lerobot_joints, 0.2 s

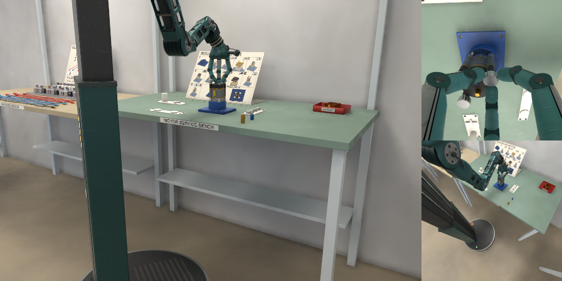R joints -44 23 91 -25 -82 -143, 451 295 1002, 0 0 -100, -100 -6 1, 21, tips 0 -19 151, 16 9 151, -16 9 151. Torso joints 826. Base. Camera -227 -1204 1166, 38 89 -26, 92 -39 0
{"j1.pos": -44.0, "j2.pos": 23.1, "j3.pos": 90.6, "j4.pos": -24.9, "j5.pos": -82.3, "j6.pos": -143.2, "grip.pos": 14, "thumb_x.pos": 0.0, "thumb_y.pos": -19.4, "thumb_z.pos": 150.7, "index_x.pos": 15.6, "index_y.pos": 9.0, "index_z.pos": 151.4, "middle_x.pos": -15.9, "middle_y.pos": 9.2, "middle_z.pos": 151.5, "t1.pos": 826.0, "forward.pos": 0.0, "left.pos": 0.0, "turn_left.pos": 0.0}

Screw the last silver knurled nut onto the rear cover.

{"j1.pos": -41.4, "j2.pos": 21.0, "j3.pos": 93.9, "j4.pos": -12.7, "j5.pos": -76.7, "j6.pos": -161.9, "grip.pos": 14, "thumb_x.pos": 0.0, "thumb_y.pos": -20.4, "thumb_z.pos": 151.7, "index_x.pos": 14.6, "index_y.pos": 8.0, "index_z.pos": 151.4, "middle_x.pos": -14.9, "middle_y.pos": 8.2, "middle_z.pos": 151.5, "t1.pos": 826.0, "forward.pos": 0.0, "left.pos": 0.0, "turn_left.pos": 0.0}
